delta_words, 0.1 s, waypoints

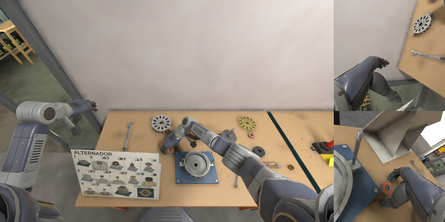R 24 797 350, 0 100 0, -92 0 -39, 60, tips 15 9 124, 24 84 125, 6 85 125, -10 41 66, -21 39 60. L -386 502 383, -36 91 20, -50 0 -87, 96, tips 15 12 123, 21 -106 124, 4 -106 125, -13 -107 122, -28 -104 102. Base. Head 0 50. Camera 812, 0 77 64, 100 0 0

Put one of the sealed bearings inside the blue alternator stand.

R right 0 tipaway 0 close 2t500502500i500498500m500498500r500500499l500500500 L right 0 cw 1m500500500 B500500500
